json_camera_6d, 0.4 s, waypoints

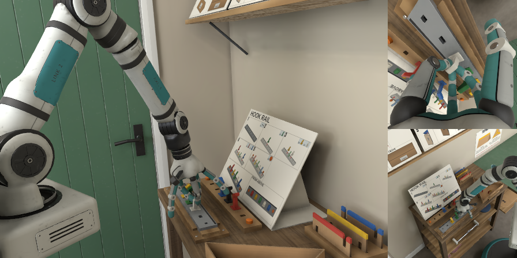R 7 216 1139, 27 92 29, -30 -21 93, 11, tips 0 -13 146, 90 -29 145, 7 12 146, -8 11 146, -90 -29 145. Base. Camera 548, -7 -97 -24
{"arm": {"position": [0.007, 0.216, 1.139], "rotation": [-0.916, 0.336, -0.218, -0.299, -0.211, 0.931], "gripper": 0.011, "thumb": [0.000, -0.013, 0.146], "index": [0.090, -0.029, 0.145], "middle": [0.007, 0.012, 0.146], "ring": [-0.008, 0.011, 0.146], "little": [-0.090, -0.029, 0.145]}, "base": [0.000, 0.000, 0.000]}

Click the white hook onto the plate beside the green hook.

{"arm": {"position": [0.007, 0.216, 1.138], "rotation": [-0.916, 0.336, -0.218, -0.299, -0.210, 0.931], "gripper": 0.000, "thumb": [0.000, 0.008, 0.132], "index": [0.090, -0.029, 0.145], "middle": [-0.003, -0.003, 0.135], "ring": [0.003, -0.004, 0.135], "little": [-0.090, -0.029, 0.145]}, "base": [0.000, 0.000, 0.000]}
